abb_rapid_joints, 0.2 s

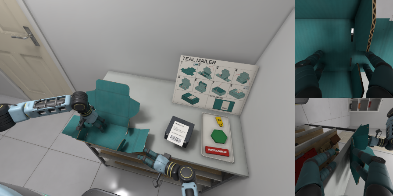R joints -26 54 0 102 124 -58 -105, 366 -234 817, 28 88 -38, 0 40 92, 40, tips 18 -28 131, 19 28 131, -19 27 131, -19 -27 131. L joints 60 27 -77 92 64 -89 -30, 460 81 815, 0 0 -100, 2 100 0, 99, tips 19 57 131, 19 -58 131, -19 -58 131, -19 57 131. Torso joints 687. Base. Camera 148 -316 1548, 61 17 -78, 25 -97 -1
T_ROB_R: MoveAbsJ [-26.1,53.5,-0.1,102.2,124.0,-57.8,-105.1], vmax, fine, tool0;
T_ROB_R: g_MoveTo 40.0;
T_ROB_R: Set_thumb [18.4,-28.1,131.0];
T_ROB_R: Set_index [18.6,28.1,130.8];
T_ROB_R: Set_middle [-18.6,27.2,130.9];
T_ROB_R: Set_ring [-18.6,-27.5,130.8];
T_ROB_L: MoveAbsJ [60.0,27.5,-77.2,92.1,63.8,-89.0,-29.6], vmax, fine, tool0;
T_ROB_L: g_MoveTo 98.7;
T_ROB_L: Set_thumb [18.6,57.4,130.9];
T_ROB_L: Set_index [18.6,-57.5,131.1];
T_ROB_L: Set_middle [-18.6,-57.6,131.1];
T_ROB_L: Set_ring [-18.6,57.4,130.8];
Set_torso [686.8];
Set_base [0.0,0.0,0.0];

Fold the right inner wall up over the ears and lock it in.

T_ROB_R: MoveAbsJ [-23.4,60.3,-0.1,112.1,119.6,-55.7,-100.3], vmax, fine, tool0;
T_ROB_R: g_MoveTo 39.9;
T_ROB_R: Set_thumb [18.4,-27.6,131.1];
T_ROB_R: Set_index [18.6,27.6,130.9];
T_ROB_R: Set_middle [-18.6,27.9,131.1];
T_ROB_R: Set_ring [-18.6,-27.8,130.9];
T_ROB_L: MoveAbsJ [59.6,27.2,-77.7,91.3,63.3,-88.4,-29.9], vmax, fine, tool0;
T_ROB_L: g_MoveTo 96.4;
T_ROB_L: Set_thumb [18.7,56.5,131.9];
T_ROB_L: Set_index [18.6,-55.7,131.5];
T_ROB_L: Set_middle [-18.6,-55.7,131.6];
T_ROB_L: Set_ring [-18.6,55.8,131.6];
Set_torso [685.3];
Set_base [0.1,0.0,0.0];
